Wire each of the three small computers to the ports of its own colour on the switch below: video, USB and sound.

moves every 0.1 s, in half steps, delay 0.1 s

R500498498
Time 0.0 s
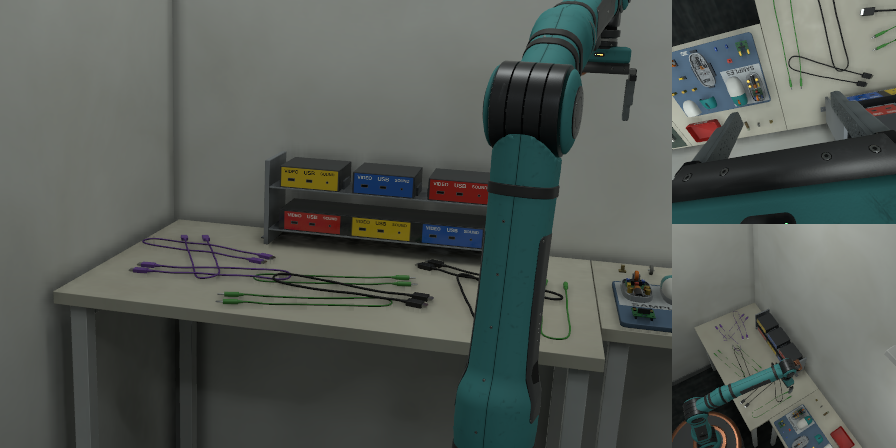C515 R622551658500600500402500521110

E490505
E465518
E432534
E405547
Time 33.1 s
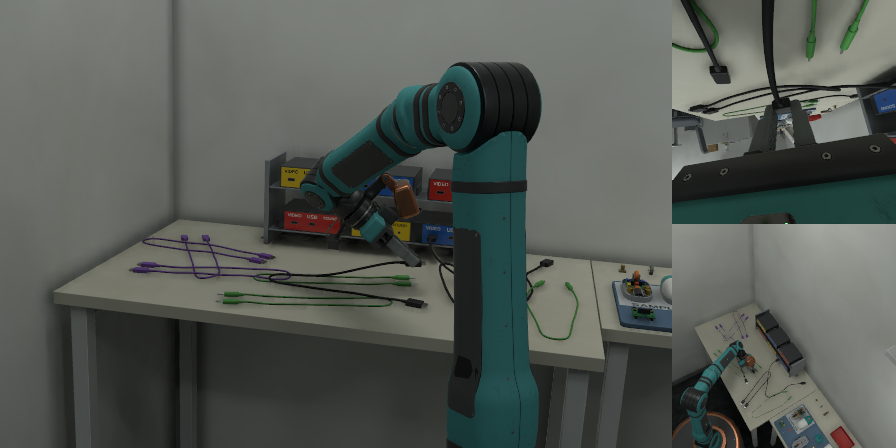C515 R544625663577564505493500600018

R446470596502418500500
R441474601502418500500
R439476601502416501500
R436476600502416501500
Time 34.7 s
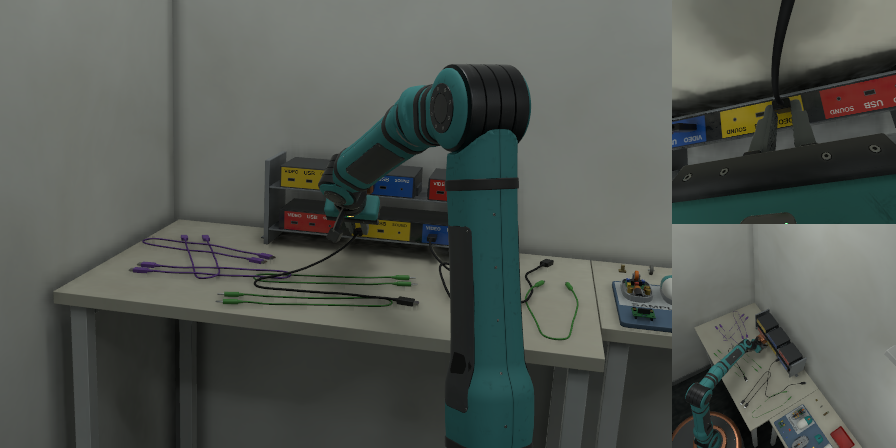C515 R519626718518564575403500523018

R502500500
hold
hold
R501498504
R500498508502498500500
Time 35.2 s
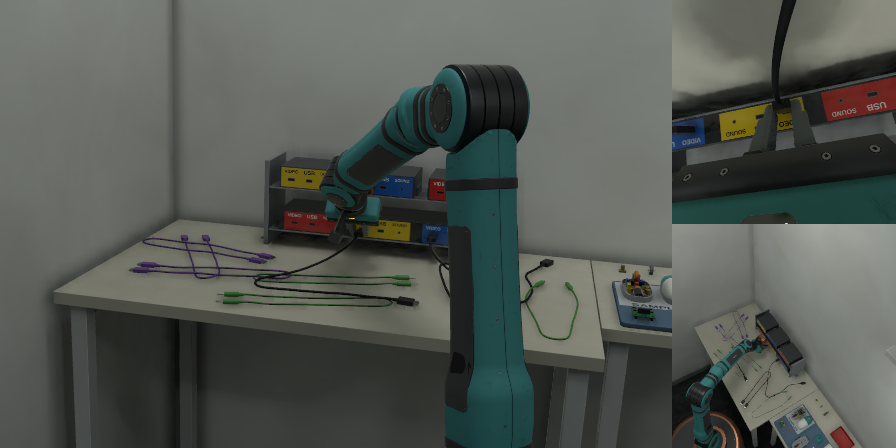C515 R519626719518564575403500523018

R501498512
R503498514
R505496513
R505496515
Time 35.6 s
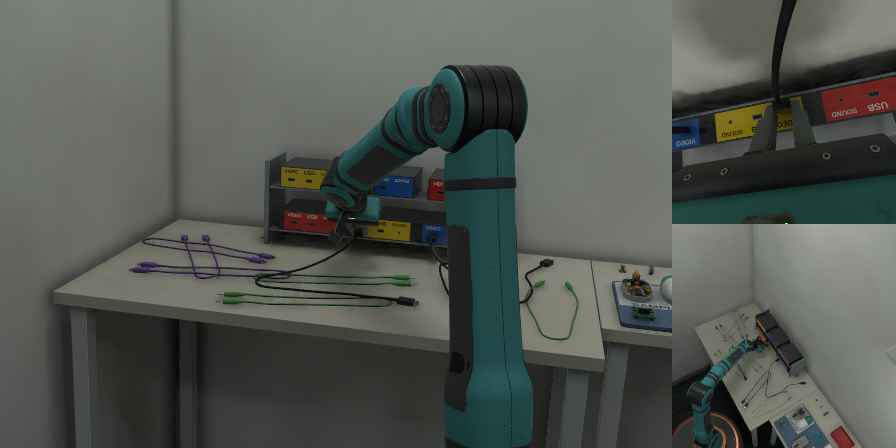C515 R519627721517563576402500522018

R505496515
R505498515
R506498517
R507498521502500502500
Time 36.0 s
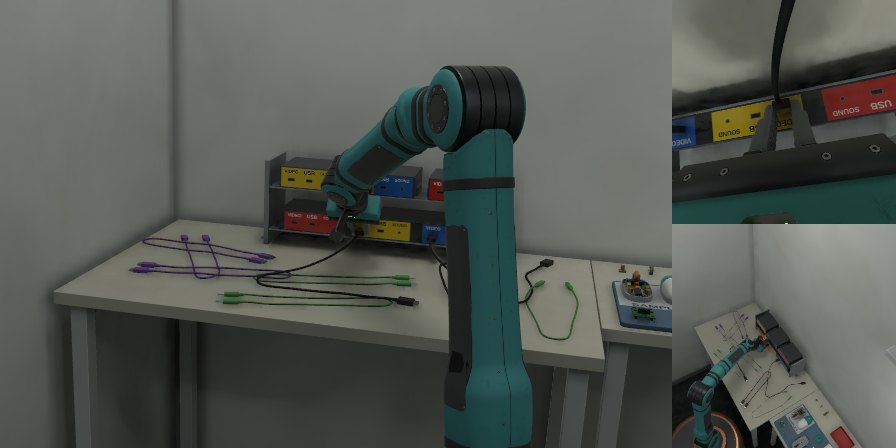C515 R519626722517564575402500522018

R507498523
R508498525
R506498519
hold
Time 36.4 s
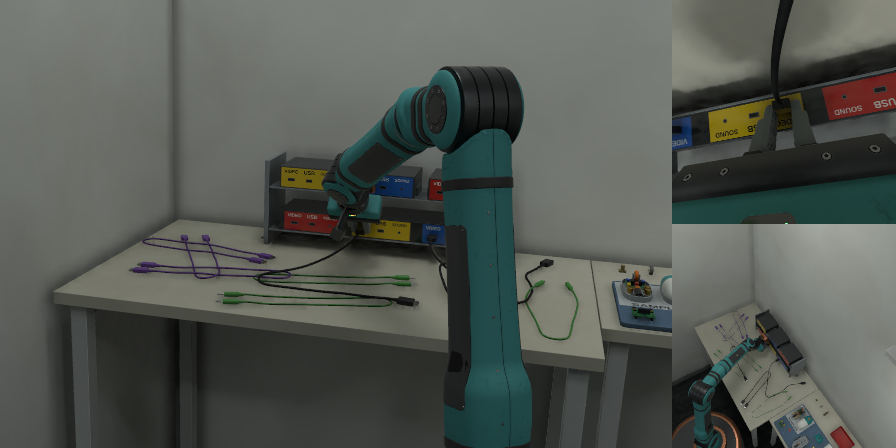C515 R520626724517564575403500522018

R504498509
R501498504
R500498502
R502498502
hold
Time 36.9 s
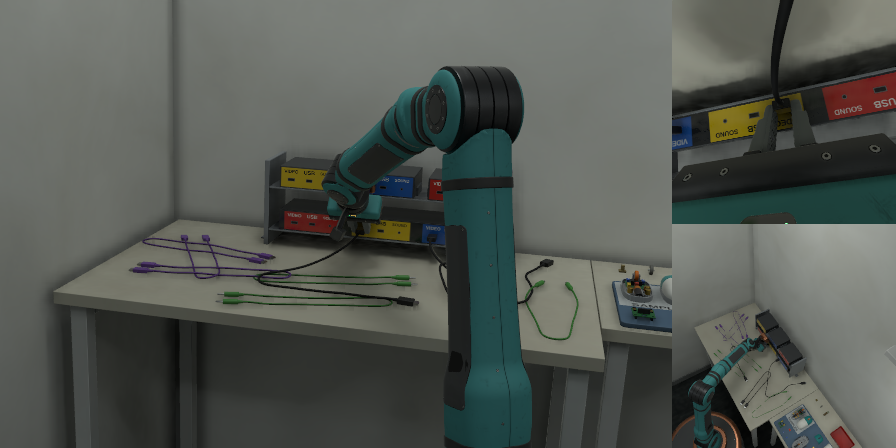C515 R520626724517564575403500522018

hold
R502496498500500500500
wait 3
R502496498500500500510
hold
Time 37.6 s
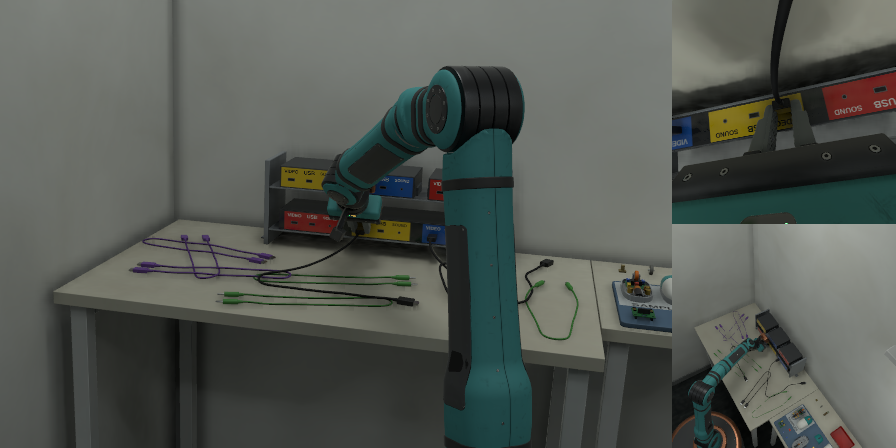C515 R520626724517564575403500522018

hold
hold
hold
R499486486502500500500
R495470470
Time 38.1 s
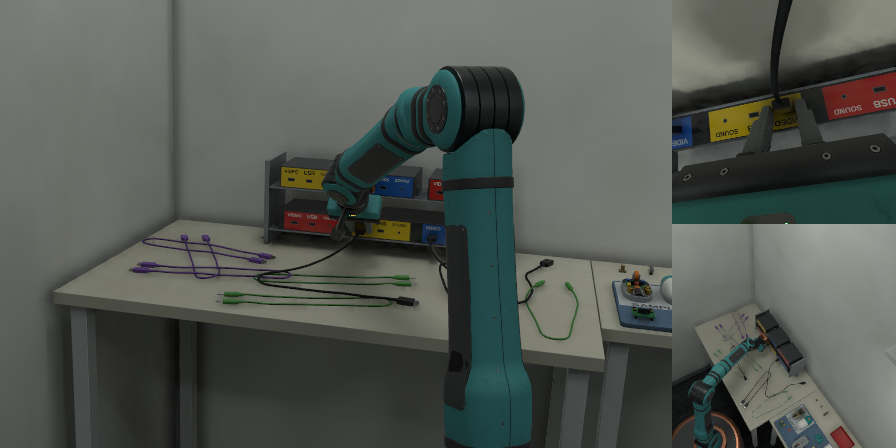C515 R520626724517564575403500522028

R488452437
R480438404502502500495
R479436380502516500500
R484438370500538500500
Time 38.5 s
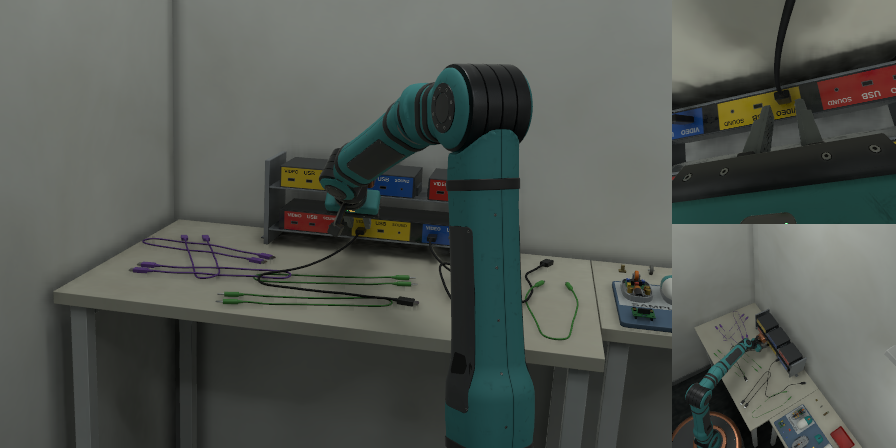C515 R518621717518563576403500523023

R496450384499558502500
R505458400498572501500
R512464414498580501500
R511466420498582501500
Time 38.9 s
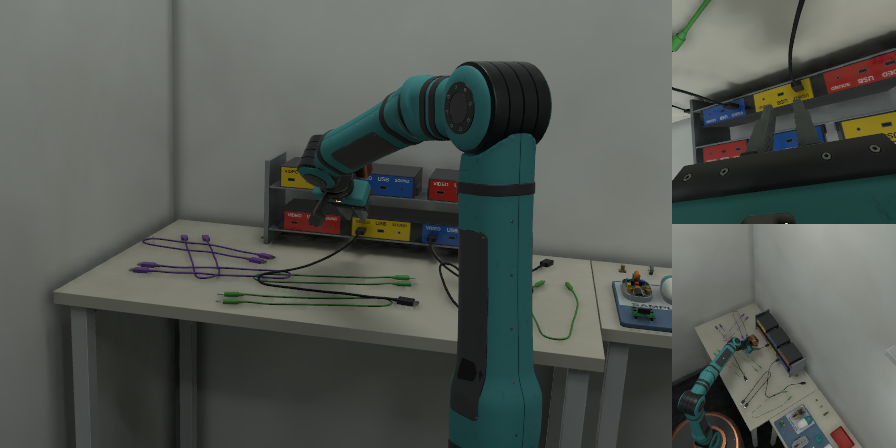C515 R516613698535563569411499545023

R512468423498584501500
R512470423498584501500
R515484425497582500500
R519500431497576500500
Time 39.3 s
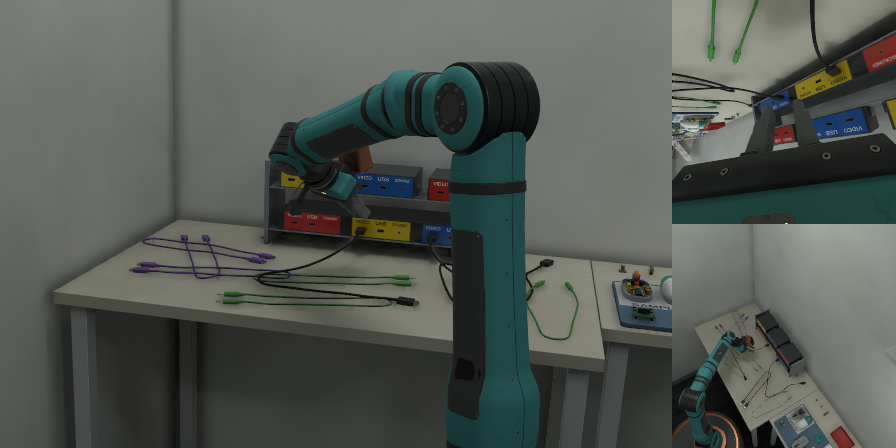C515 R518608686560564548438499579023

R523520448498560499500
R524536469498538499500
R520532487
R513520494
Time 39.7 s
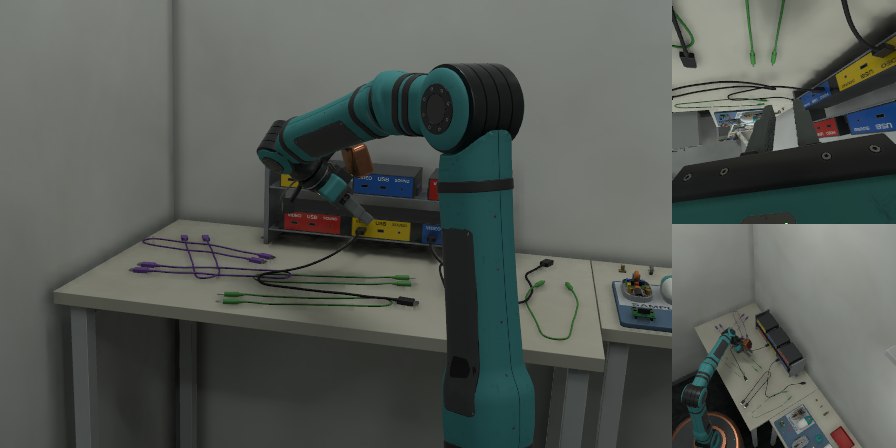C515 R521610678572564525468499595023

R508508496500504500500
hold
hold
hold
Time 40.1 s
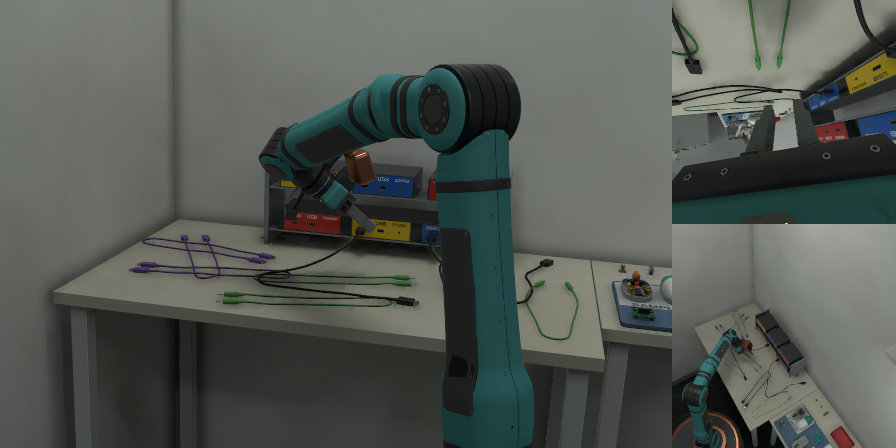C515 R522613677573564522471500596023

R516512503500502500500
R533526508500504500500
R556548514500506500500
R573562521500508500500
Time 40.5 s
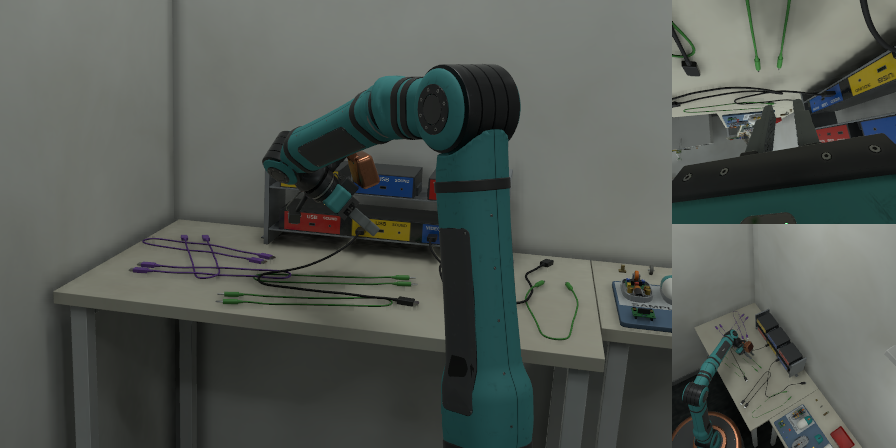C515 R525615678574564521473500596023

R583574523500508500500
R581580522500508500500
R566584517
R547584509
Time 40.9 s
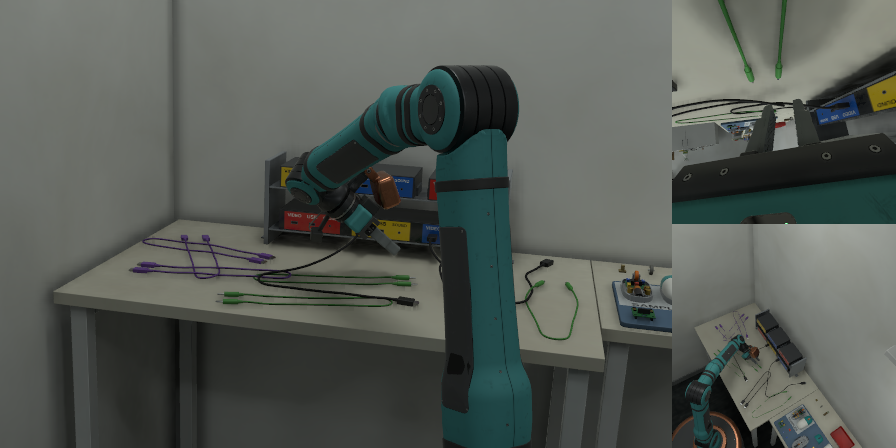C515 R537627682574564518477500597023

R528574504
R518558502
R510534500
hold
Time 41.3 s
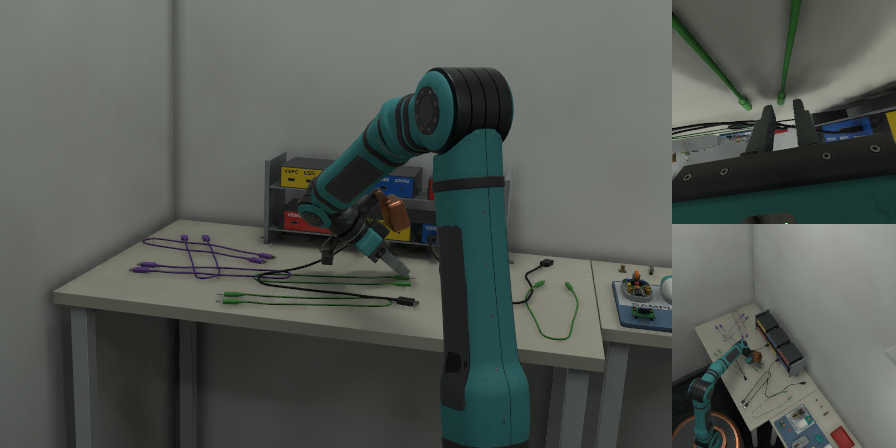C515 R542638683575564517478500597023

hold
hold
R500498498500500500476
hold
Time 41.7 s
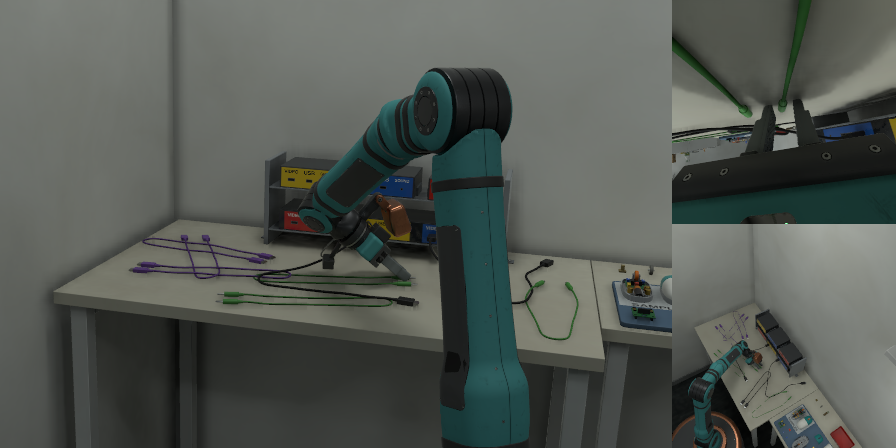C515 R542640683575564517478500597023

hold
hold
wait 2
R502478499
R504456499500496500500
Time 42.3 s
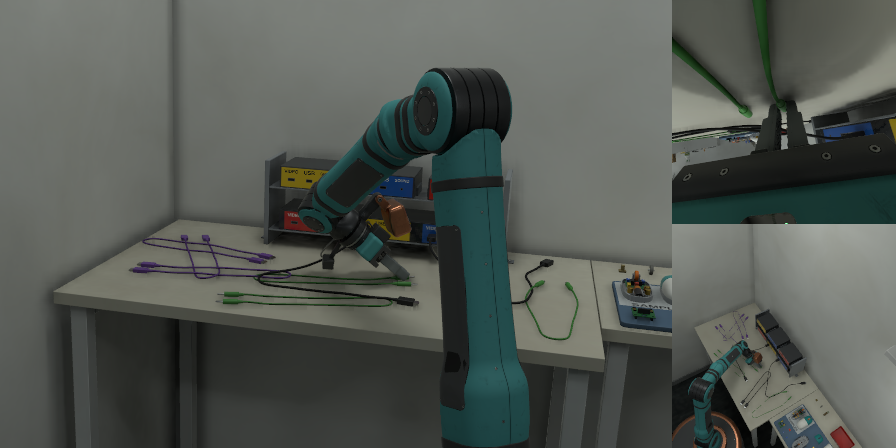C515 R542640683575564517478500597008

R512432503500480500500
R523418507500460500500
R540418512500444500500
R553426517502434501500
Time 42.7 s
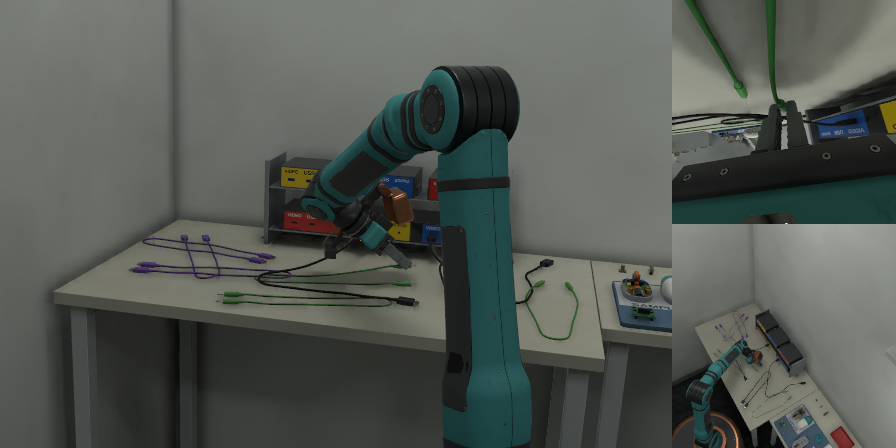C515 R543632684573564523470501595008

R570440520503428499500
R578452519503426499500
R584458520504424498500
R586464520504424498500
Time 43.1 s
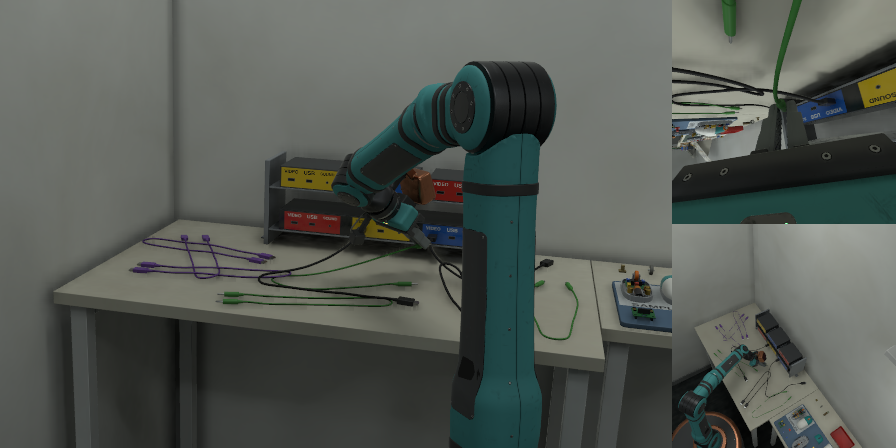C515 R553622687560564547438500579008

R588466518504424499500
R585470517504426499500
R577482525504434499500
R569496531504444500500
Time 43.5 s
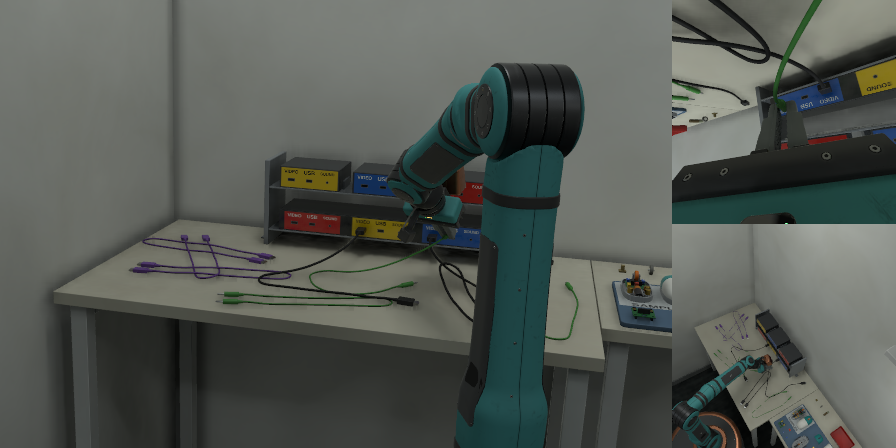C515 R566618691537564567412500548008

R558514545504460498500
R544534555504476499500
R531546558
R521550552
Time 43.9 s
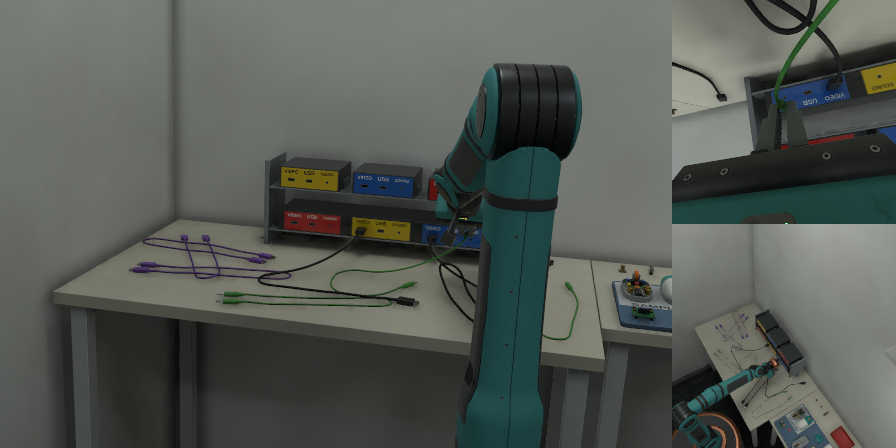C515 R575619697519563575403500524008

R513536538502498500500
R507520523
R502508510
hold
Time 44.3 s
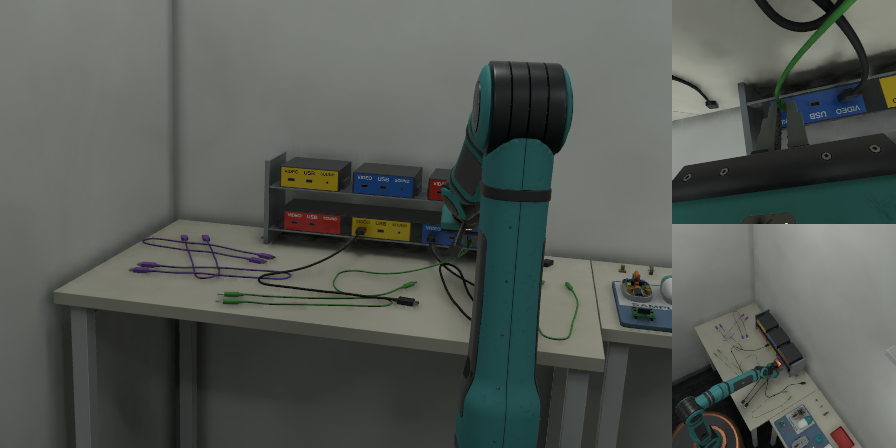C515 R578626704517562576403500522008

hold
hold
R501498504498502500500
R502496510494502501500
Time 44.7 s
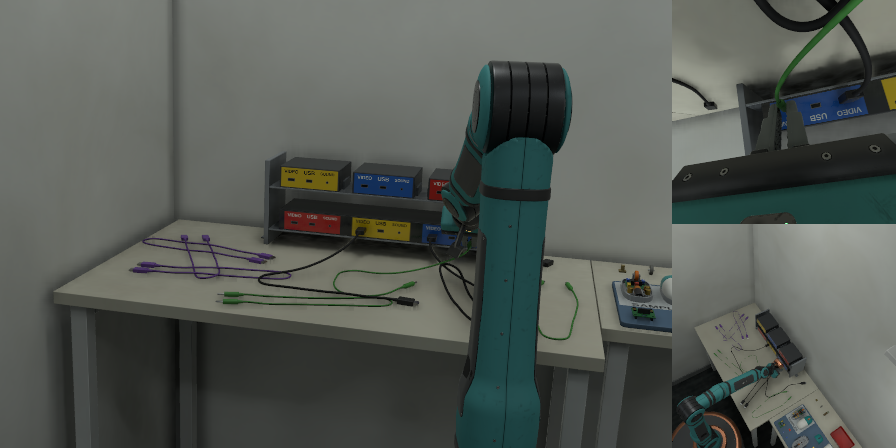C515 R578626704517562576402500522008

R503496514
R503496514
R503496514
R503498514
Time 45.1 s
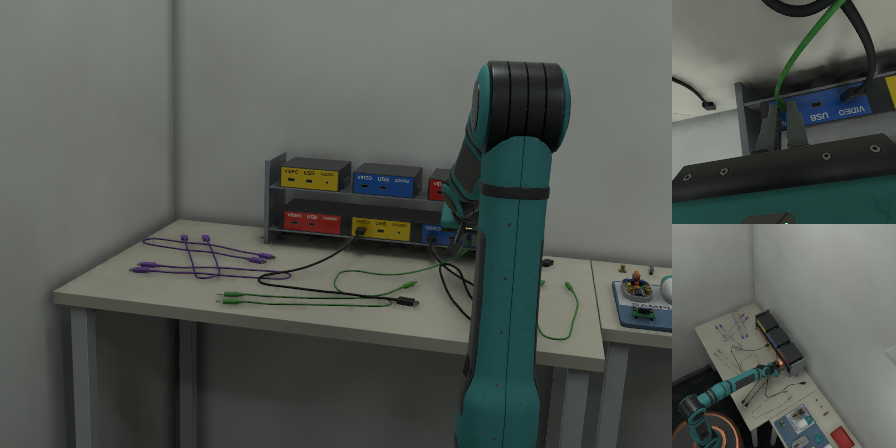C515 R578626707518564575403500523008

R503498514
R503498514
R504496516
R504496518
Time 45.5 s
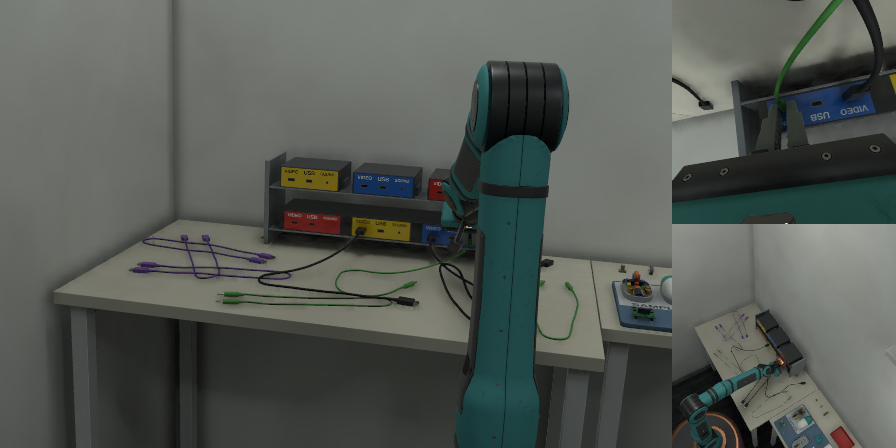C515 R579626709518564575403500523008

R504496518
R504498518
R505498519
R505498519
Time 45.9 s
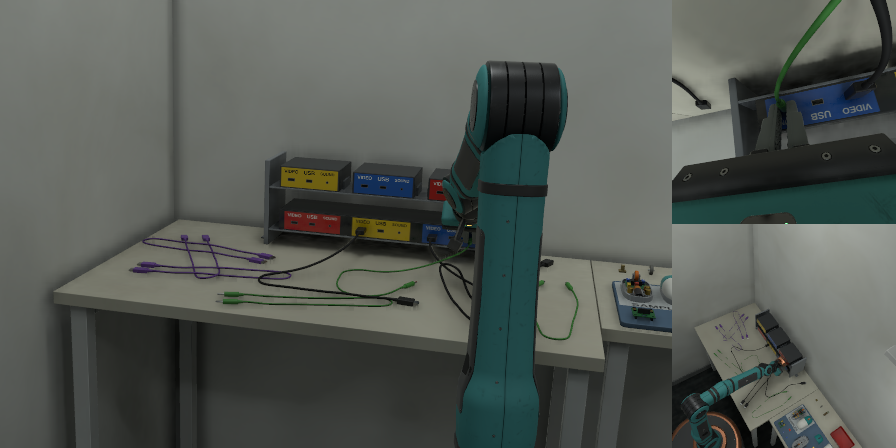C515 R579626711518565574403500523008

R504498518
hold
R502498510
R500498502
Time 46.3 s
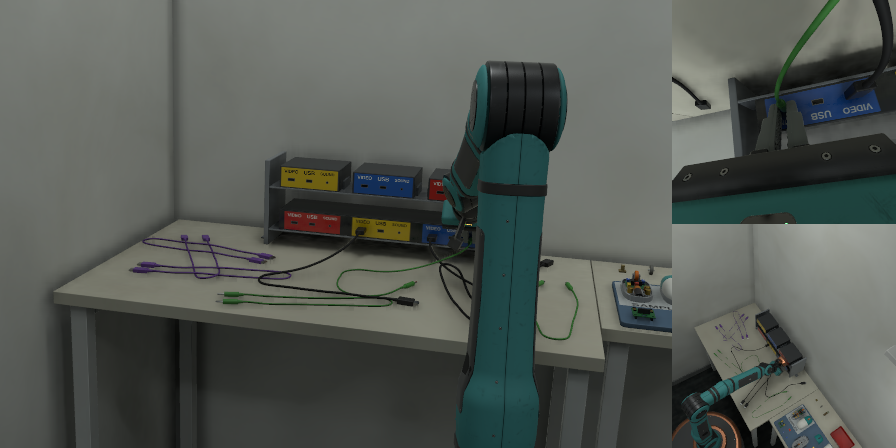C515 R579626711518566573403500523008

hold
hold
R500498502
hold
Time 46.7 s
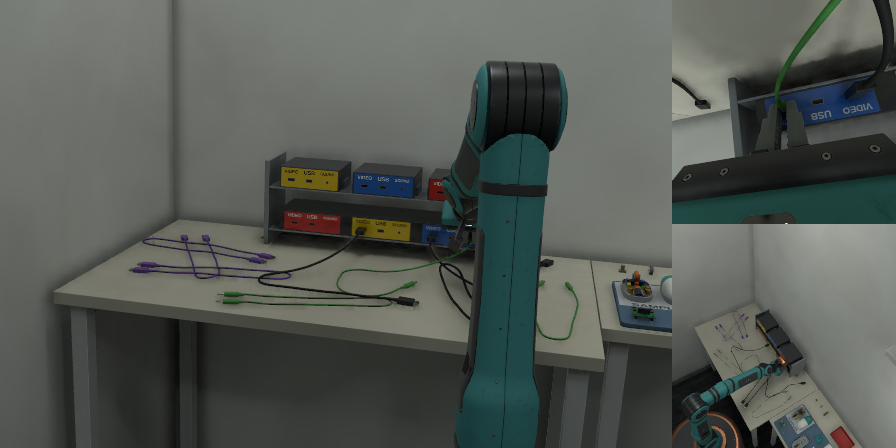C515 R579626711518565574403500523008

hold
R500496498500500500500
hold
hold
hold
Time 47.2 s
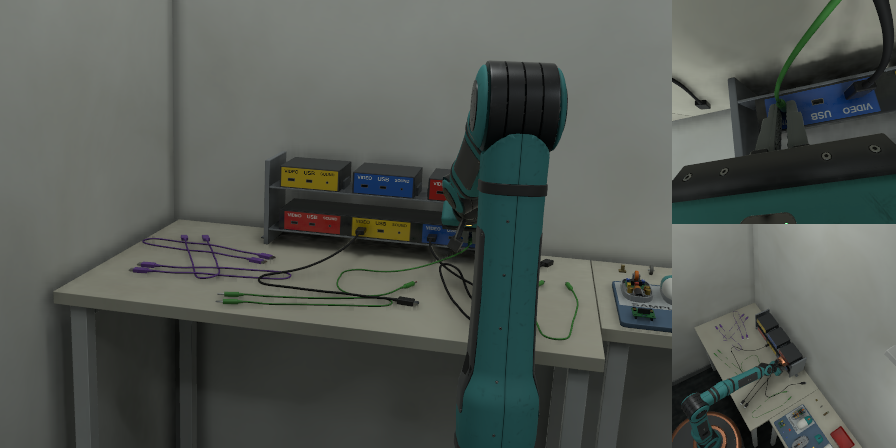C515 R579626711518565574403500523008

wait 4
R500496498500500500510
hold
hold
hold
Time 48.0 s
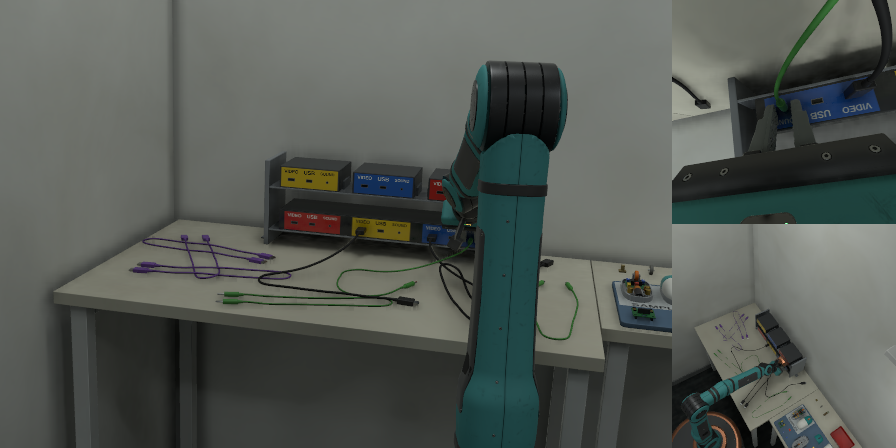C515 R579626711518565574403500523018

R501496494
R498482482502500500500
R493464463
R483446428
R465438404502498500507
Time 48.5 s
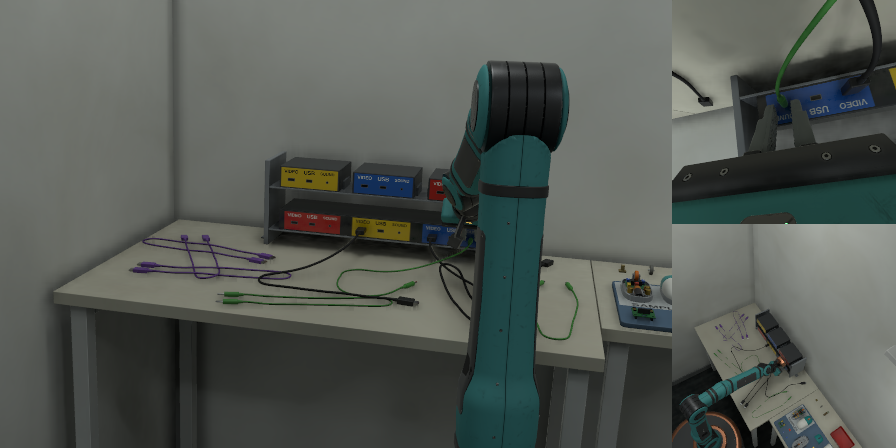C515 R579623708518565574403500523018

R427446409502494500500
R386460437500490500500
R354478482500488500500
R336488517500486502500
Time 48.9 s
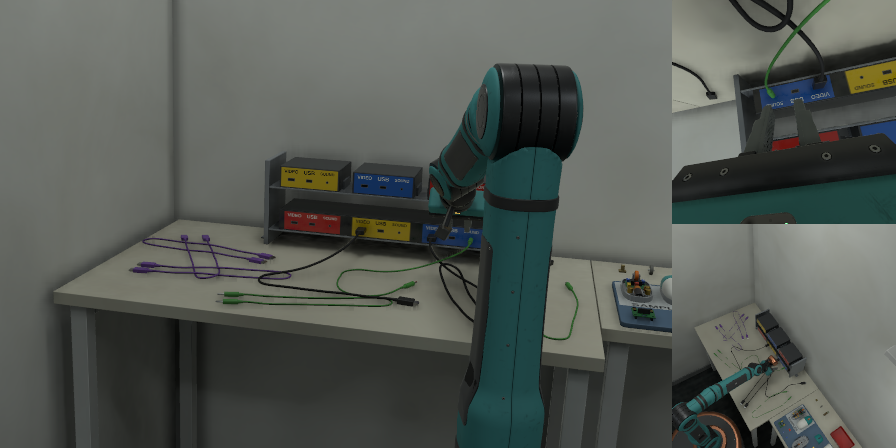C515 R567616695516564575402500520025

R328496536500484502500
R325498546500482502500
R325500547500482500500
R325498548500482500500
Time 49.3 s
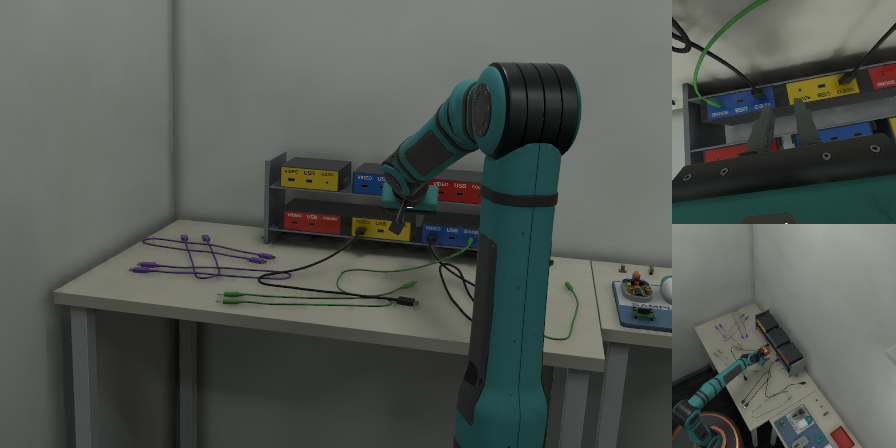C515 R541615701510564576401500513025

R324500548500482500500
R324500550500482502500
R323500550500482502500
R324500550500482502500
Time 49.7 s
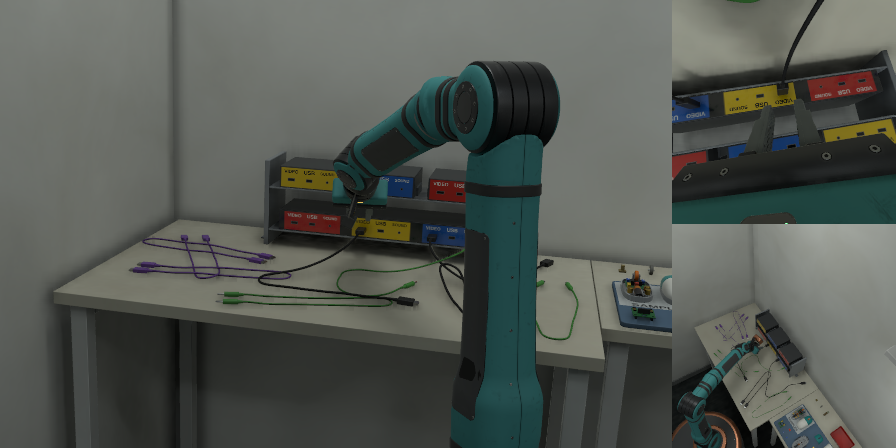C515 R514615708503564577400501504025

R325500550500482502500
R326498548500482502500
R327498548500482502500
R326498548500482502500
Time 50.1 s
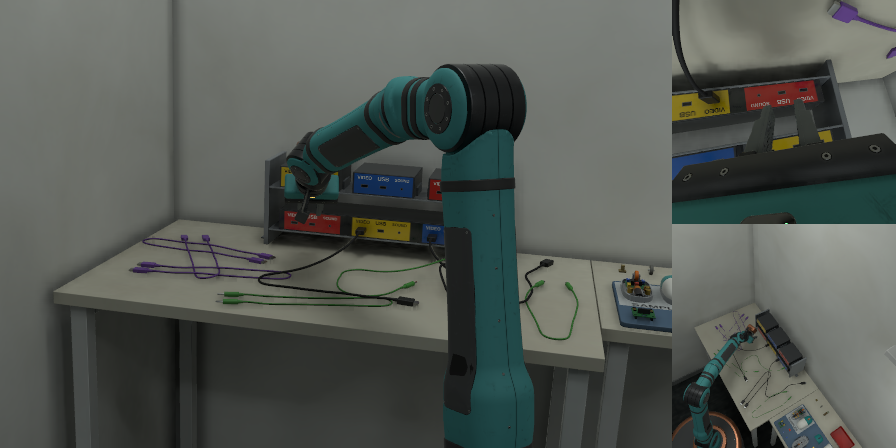C515 R487615716496564576400500494025

R326498549500482500500
R327500549500482500500
R329502549502482500500
R334508548502482502500
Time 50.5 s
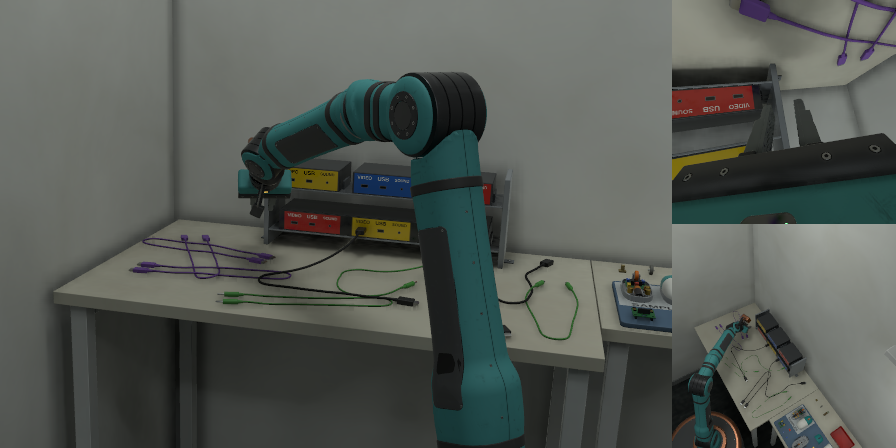C515 R460615724489565575401501485025

R346520550502484502500
R367532549500486502500
R405542544
R444544532
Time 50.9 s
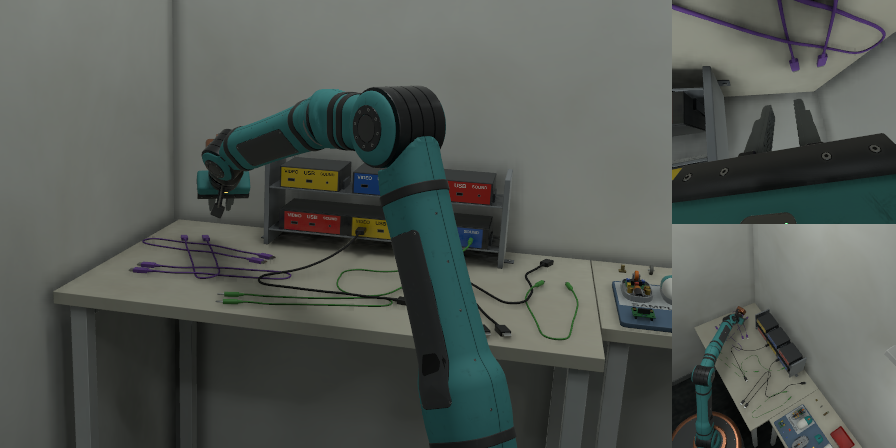C515 R437619732483565574403500477025

R475530519502496500500
hold
hold
hold
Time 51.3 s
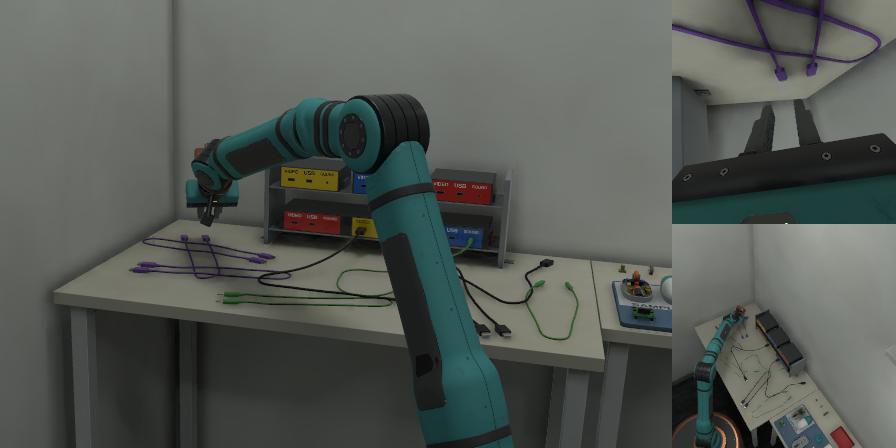C515 R432624735482565574403500476025

R500498498500502500505
R507498496500510500500
R515498491498522501500
R526498486496540501500
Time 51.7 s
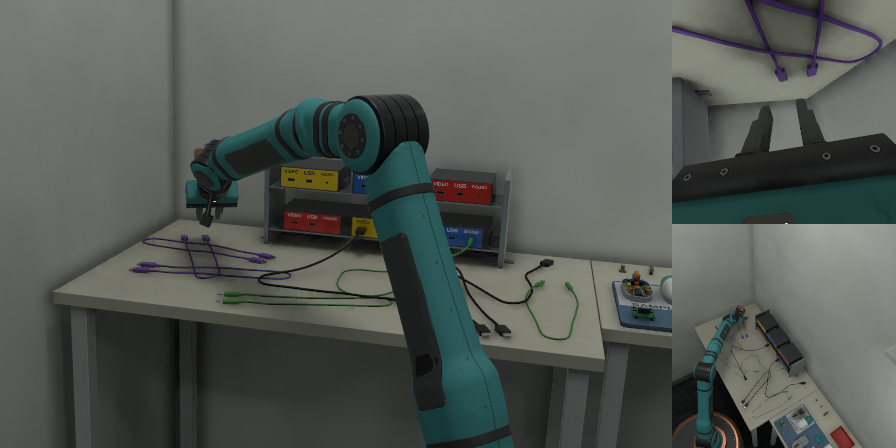C515 R432625735483565574403500478030

R537498481496558501500
R544500479496570499500
R548500476494578500500
R550502471494580500500
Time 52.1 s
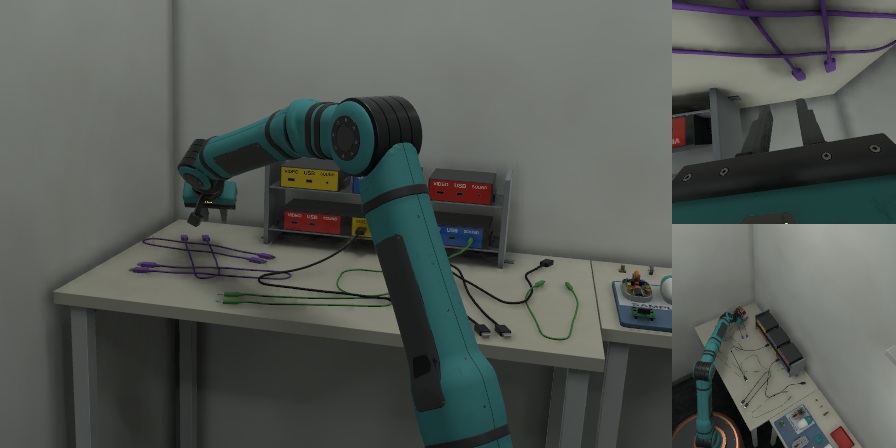C515 R437625733505567574400499507030

R551502470494582501500
R552502467494582501500
R550502466494582502500
R547502464495582503500
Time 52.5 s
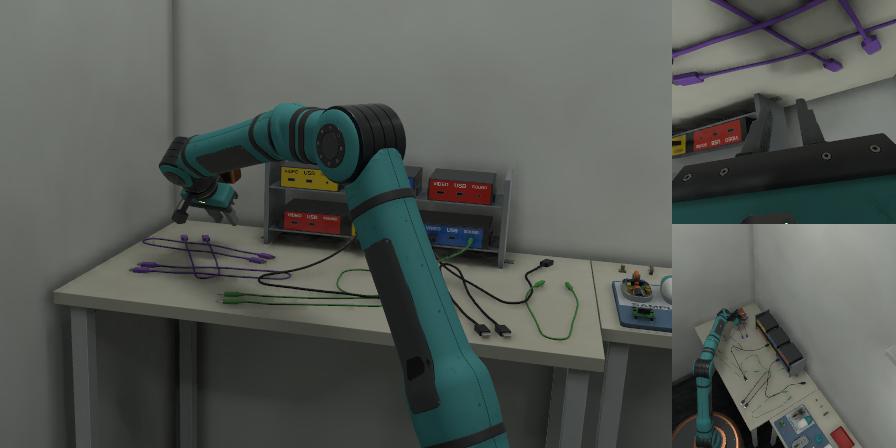C515 R445626729534569564412499548030

R545502463495584503500
R545502463494584502500
R543502461494584503500
R543502460495582503500
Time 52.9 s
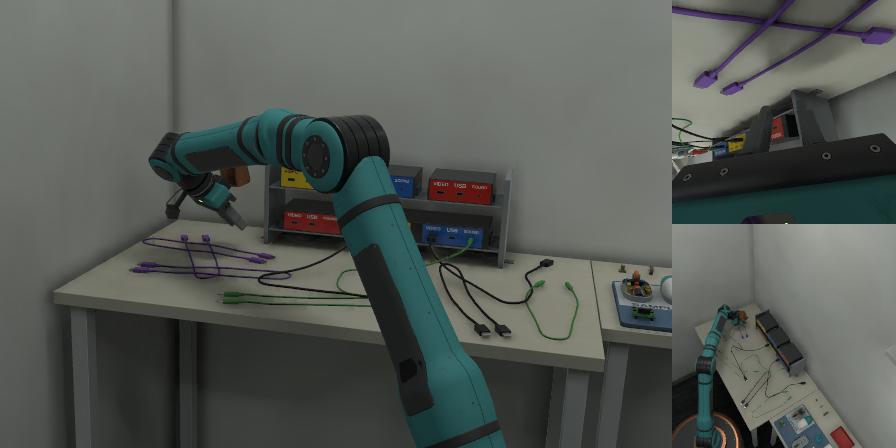C515 R452627724556572542441499581030

R541502460496582507500
R539502459496582507500
R536502460498582506500
R535502461497580505500
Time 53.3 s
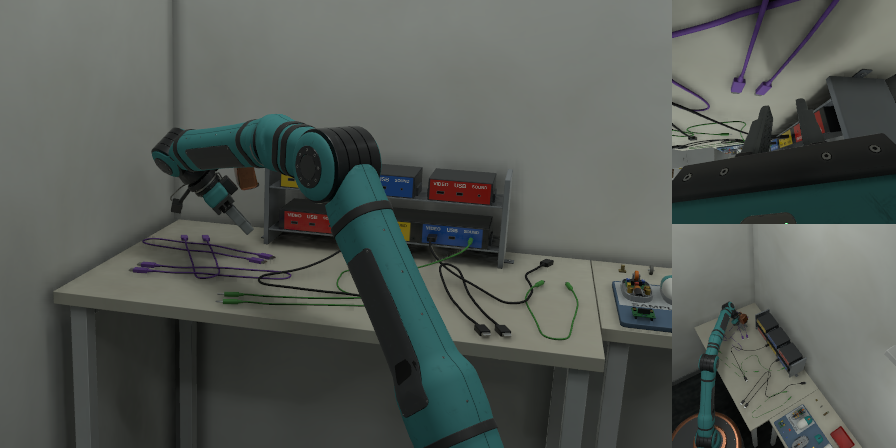C515 R458627718565575514481499598030

R531502464497574506500
R525502471498560504500
R519498479498546504500
R512498486
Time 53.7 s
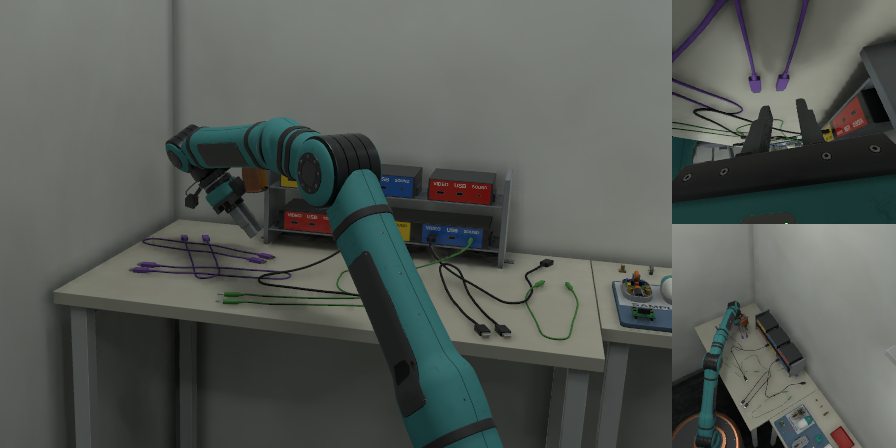C515 R462628713563576489518500598030

R507498492
R505498495500506500500
hold
hold
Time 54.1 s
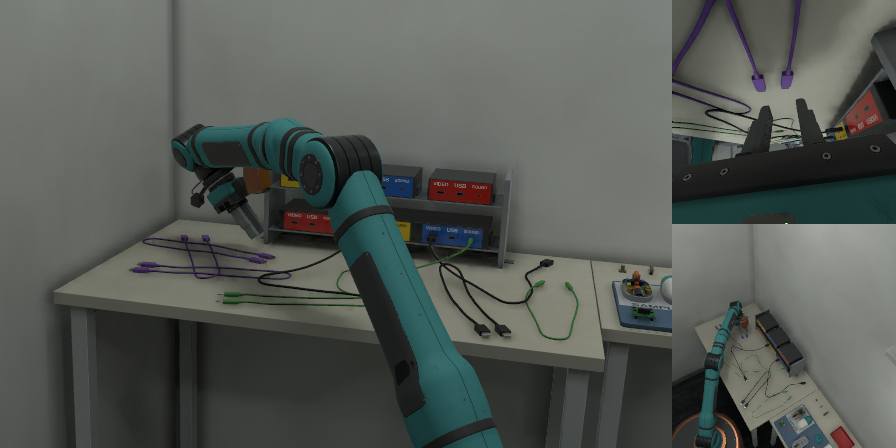C515 R463628712562577483527500596030

hold
R511510503500502500500
R519526507500506500500
R526544509
R527552507500506500500
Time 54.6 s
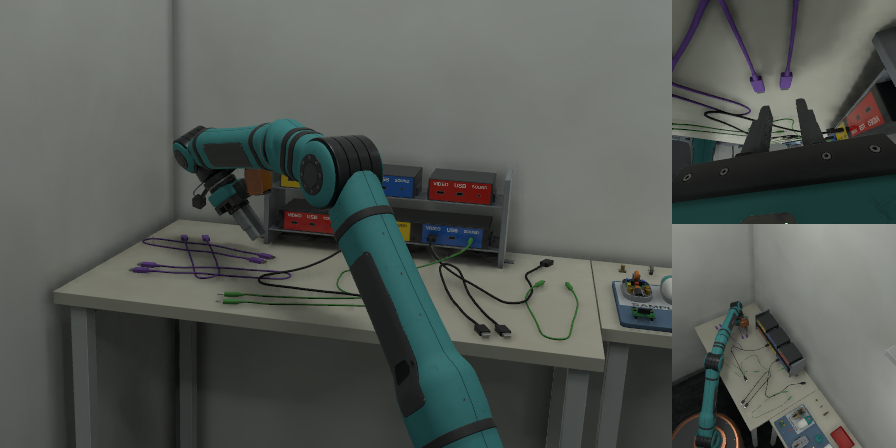C515 R464630712562577482528500596030

R521550502
R516542497
R510528497
hold
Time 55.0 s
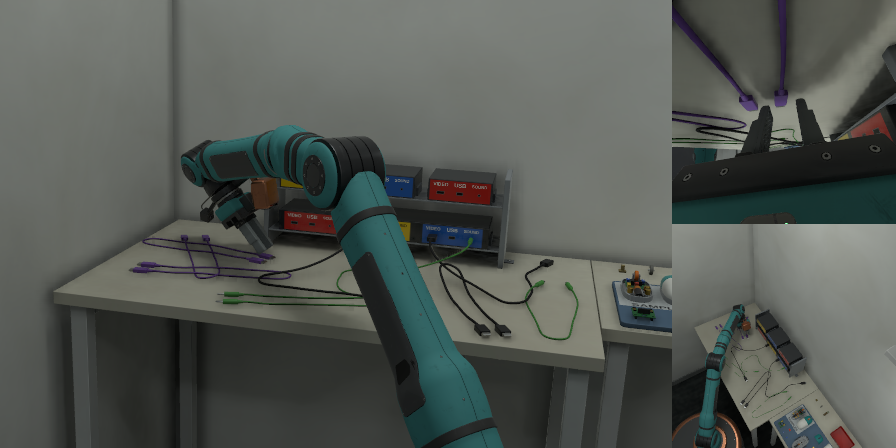C515 R468638713561577480530500595030

hold
hold
R501496497500500500469
hold
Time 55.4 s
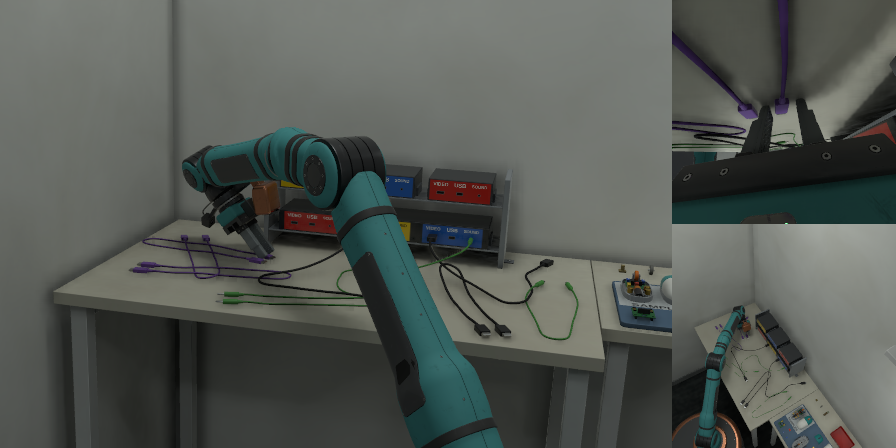C515 R468640713561577480530500595030

hold
hold
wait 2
R499480498503500510500
R496458493505500517500
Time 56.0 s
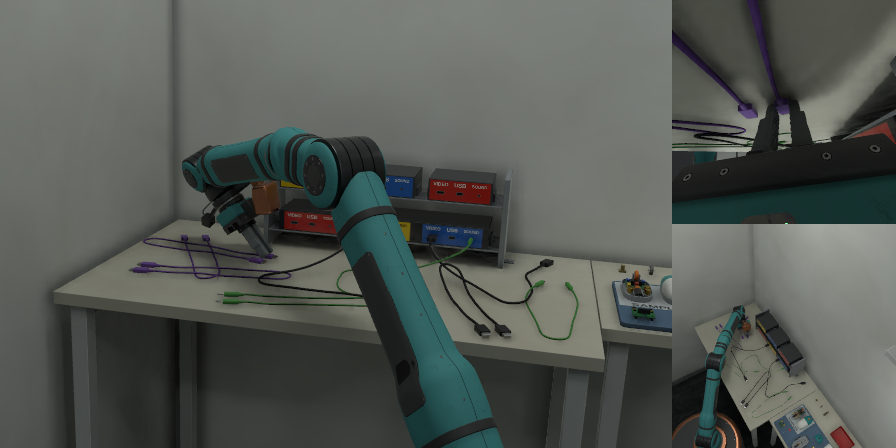C515 R468640713561577480530500595014

R490428468506496519500
R482408445505490515500
R472418444502470508500
R468440462502450501500
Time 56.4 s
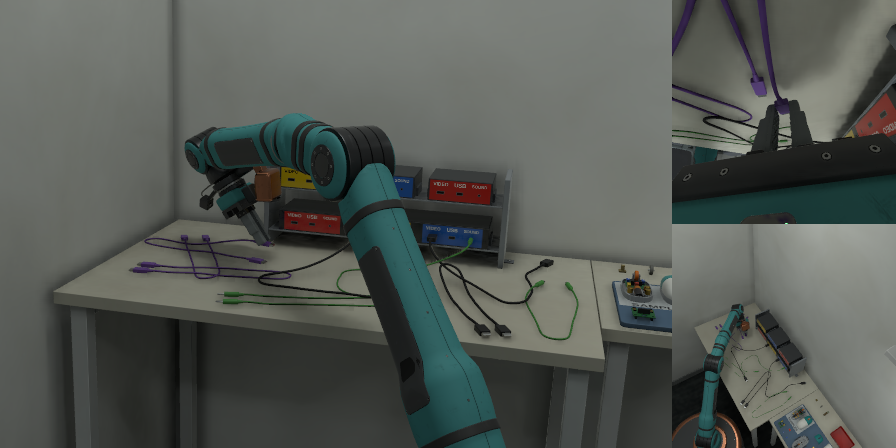C515 R466630708555582484527500596014

R463470487501434498500
R466486502501426496500
R465496509502422496500
R464498512502420496500
